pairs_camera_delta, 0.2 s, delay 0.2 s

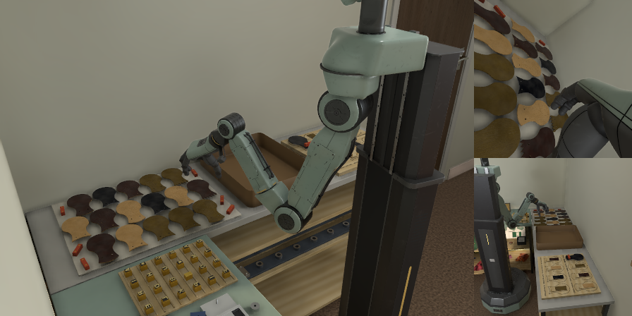R -124 51 1486, 8 68 73, -97 -13 22, 99, tips 20 -3 148, 31 115 150, 8 115 150, -14 48 80. Base. Camera 879, -2 -89 -45

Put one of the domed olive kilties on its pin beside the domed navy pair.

position x=+1 y=-1 z=+1 rotation rx=-0.1 ry=+0.0 rz=+0.0 grip=+1 thumb thumb_x=+0 thumb_y=+0 thumb_z=+0 index index_x=+0 index_y=+0 index_z=+0 middle middle_x=+0 middle_y=-1 middle_z=+0 ring ring_x=+0 ring_y=+0 ring_z=+0 | base forward=+0 left=+0 turn_left=+2.1
